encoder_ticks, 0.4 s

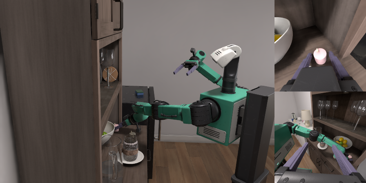R joints 74 57 -43 88 -39 87 -49, 403 -102 424, -8 93 -35, 100 6 -7, 80. L joints 77 2 -98 25 -146 46 -101, 731 145 25, 77 33 -55, 40 -92 0, 58. Torso joints 752. Camera -432 1053 700, 70 -66 -27, -68 -73 2
2893,2699,1562,3048,1606,3035,1494,80,2925,2067,934,2329,385,2572,899,58,752

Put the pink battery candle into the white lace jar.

2892,2699,1562,3048,1606,3035,1494,80,2924,2064,929,2328,380,2572,906,18,752
